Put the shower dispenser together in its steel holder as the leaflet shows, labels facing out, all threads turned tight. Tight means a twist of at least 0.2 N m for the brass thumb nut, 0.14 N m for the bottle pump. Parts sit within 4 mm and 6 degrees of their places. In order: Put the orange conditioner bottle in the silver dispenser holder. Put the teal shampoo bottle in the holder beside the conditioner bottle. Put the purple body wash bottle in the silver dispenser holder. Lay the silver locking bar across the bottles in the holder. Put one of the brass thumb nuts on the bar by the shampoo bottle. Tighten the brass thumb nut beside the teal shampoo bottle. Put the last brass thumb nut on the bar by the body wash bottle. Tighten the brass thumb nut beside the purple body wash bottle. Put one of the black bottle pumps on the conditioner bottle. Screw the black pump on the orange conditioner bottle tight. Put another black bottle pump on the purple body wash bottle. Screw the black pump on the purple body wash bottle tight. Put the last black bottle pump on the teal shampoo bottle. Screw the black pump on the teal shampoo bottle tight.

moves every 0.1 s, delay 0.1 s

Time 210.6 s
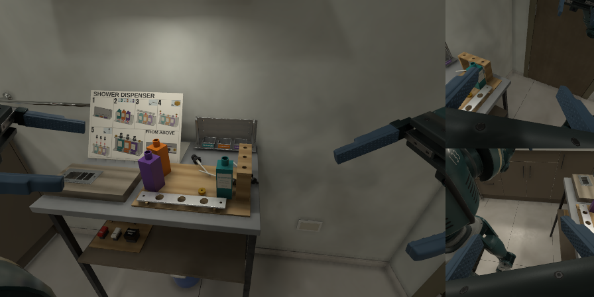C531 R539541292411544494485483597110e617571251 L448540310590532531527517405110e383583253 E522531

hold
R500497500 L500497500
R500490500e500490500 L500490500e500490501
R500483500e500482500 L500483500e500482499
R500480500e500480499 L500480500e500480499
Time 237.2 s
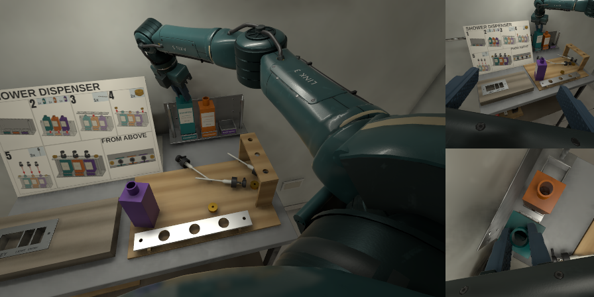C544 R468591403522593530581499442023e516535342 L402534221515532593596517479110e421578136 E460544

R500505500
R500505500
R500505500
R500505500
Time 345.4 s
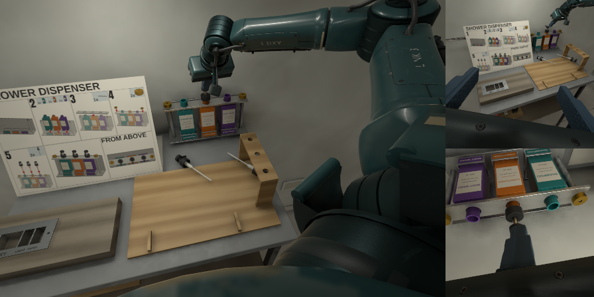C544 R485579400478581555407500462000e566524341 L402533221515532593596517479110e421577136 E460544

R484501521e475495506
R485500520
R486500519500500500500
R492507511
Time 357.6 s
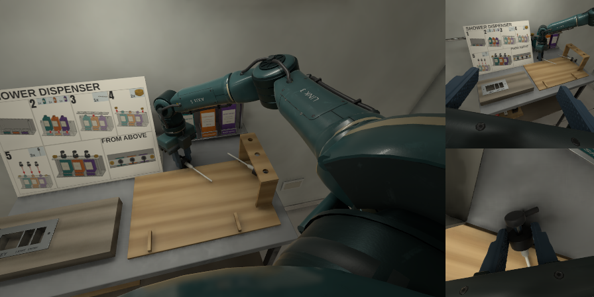C544 R467632367509599492562500579032e527548345 L402534221515532593596517479110e421577135 E460544

hold
R504494497
R508487494
R511479493501499501500
R512471493502498503500
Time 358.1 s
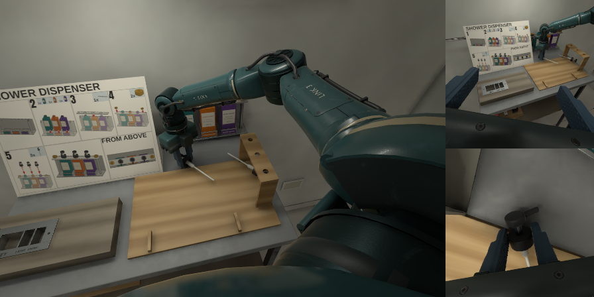C544 R470628365509599493562500579032e530546345 L402534221515532593596517479110e421577135 E460544

R510463498505497509500
R508457504507495514500e546477499
R506454507509494517500e547481496
R505454508509494517500e544484493
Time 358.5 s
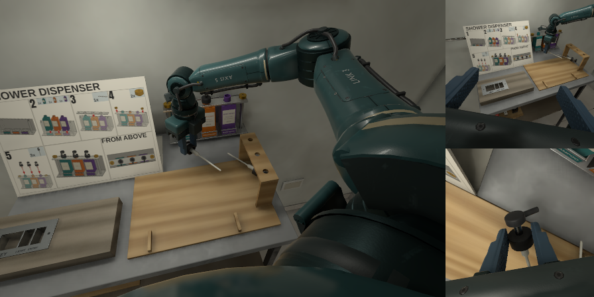C544 R474611366493600502557503582032e545537346 L402534221515532593596517479110e421577135 E460544

R505454509509494517500e541491491
R504454509509494517500e539494489
R505454509510494517500
R505453509510494517500
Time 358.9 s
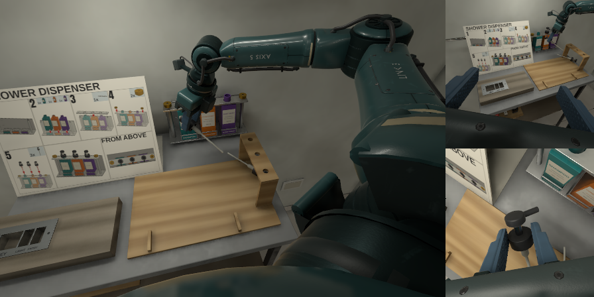C544 R476591369467593514548504588032e564532343 L402533221515532593596517479110e421577135 E460544

R505453508509495517500
R505454509509494517500
R506458511510494517500
R508462514509494517500
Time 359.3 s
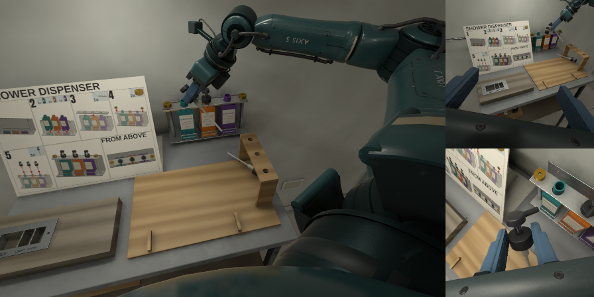C544 R478570373443579522539503592032e579532337 L402533221515532593596517479110e421577135 E460544

R511469519508494517500
R515476524507494518500
R519485530506494519500
R522492535506494519500
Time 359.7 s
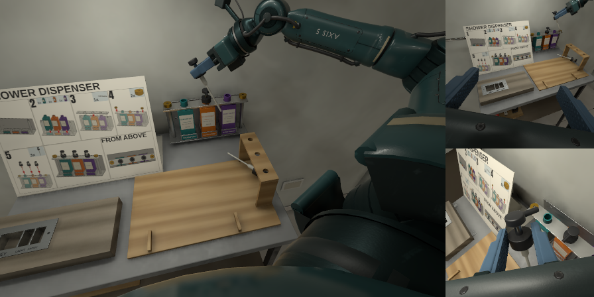C544 R483558382422558523530501596032e589536330 L402533221515532593596517479110e421577135 E460544

R523496536506494519500
R523500536506494519500
R525502539505494519500
R526503541505494518500
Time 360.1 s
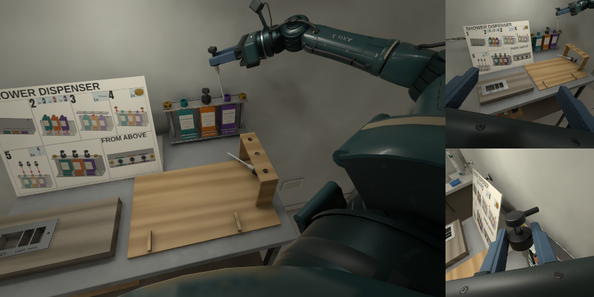C544 R494557398407533519520501598032e592539328 L402533221515532593596517479110e421577135 E460544

R521502534504495515500
R515501524503497512500e482505514
R508500512502499507500
R503499504
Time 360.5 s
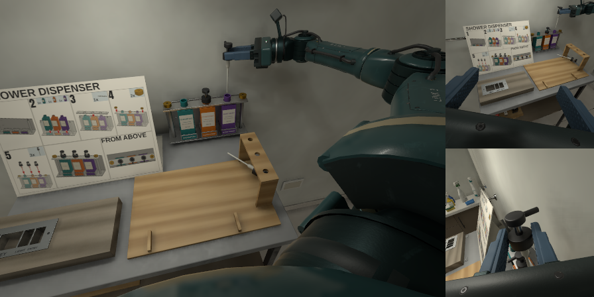C544 R502559411402512513514500599032e584542334 L402533221515532593596517479110e421577135 E460544

hold
hold
R499502499500500499500
R498505498501500498500
R498512498501501498500
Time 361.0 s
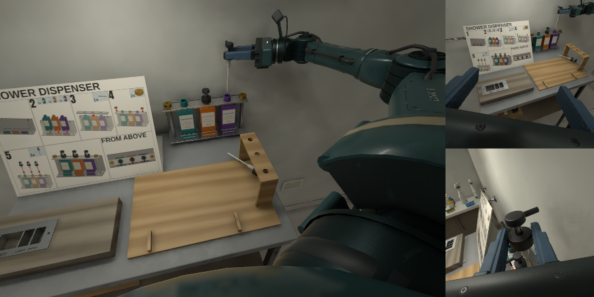C544 R502559411402512514514500599032e583542334 L402534221515532593596517479110e421577135 E460544

R499519499
R500523500
R499526500
R500529500
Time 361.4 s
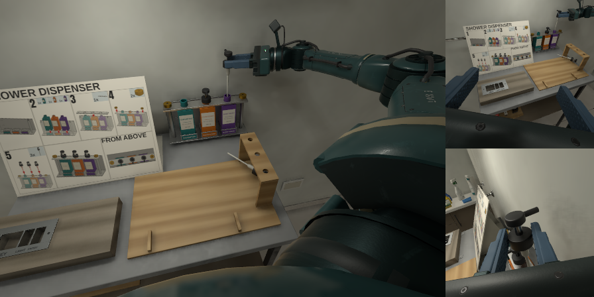C544 R501566411402513514514499599032e583543334 L402534221515532593596517479110e421577135 E460544

R500532500
R500533500
R500532500500500499500
R500526500
